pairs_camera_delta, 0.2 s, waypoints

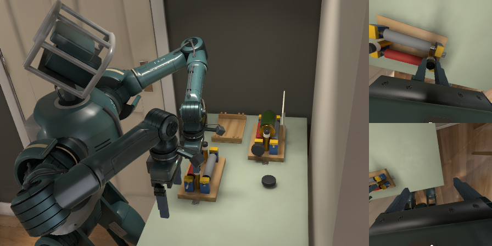R -33 179 1014, 9 85 53, -23 53 -81, 110. L 40 143 1354, 9 84 54, -18 54 -82, 21. Base. Camera 957, -9 -84 -53

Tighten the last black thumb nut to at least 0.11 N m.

R: position x=+0 y=+0 z=+0 | L: position x=+1 y=+0 z=+0 rotation rx=+2.4 ry=+23.0 rz=+14.9 grip=-8 | base forward=+0 left=+0 turn_left=+0.0
